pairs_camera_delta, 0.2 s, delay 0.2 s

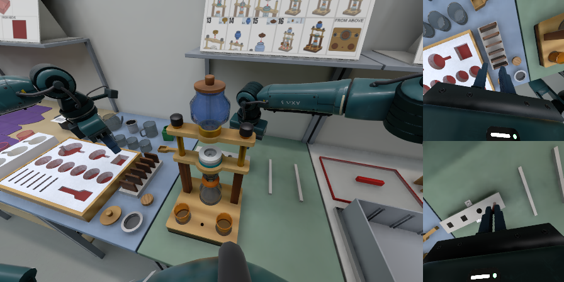R 128 13 585, 11 64 76, 87 31 -39, 6. L -295 16 477, 15 67 72, 67 47 -58, 25. Base. Head 6 39. Camera 1276, 0 -78 -63

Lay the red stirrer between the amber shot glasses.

R: position x=+6 y=-24 z=-31 rotation rx=-0.1 ry=+0.7 rz=+0.6 grip=-6 | L: position x=+0 y=+0 z=+0
